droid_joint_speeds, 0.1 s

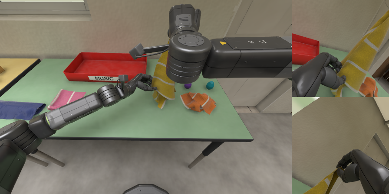R joints 117 31 -91 121 16 -98 85, 562 -96 372, 81 -18 -56, 57 -1 82, 0, tips 15 45 121, 21 56 125, 4 56 124, -13 53 122, -28 55 110. L joints 65 35 -69 101 32 -23 99, 567 -41 130, 7 -91 -42, -98 0 -17, 16, tips 15 -31 124, 21 -63 125, 4 -62 125, -13 -60 121, -28 -62 109. Torso joints 207. Base. Head 0 40. Camera 141 0 512, 68 0 -74, 0 -100 0

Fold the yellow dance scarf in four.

[0.00, 0.00, 0.00, 0.00, 0.00, 0.00, 0.00, 1.00, 0.000, 0.000, 0.000, 0.000, 0.000, 0.000, 0.000, 0.000, 0.000, 0.000, 0.000, 0.000, 0.000, 0.000, 0.000, 0.00, 0.00, 0.00, 0.00, 0.00, 0.00, 0.00, 0.89, 0.000, 0.000, 0.000, 0.000, 0.018, -0.001, 0.000, 0.000, 0.000, 0.000, 0.000, 0.000, 0.000, 0.000, 0.000, 0.000, 0.000, 0.000, 0.00, 0.00, 0.00]
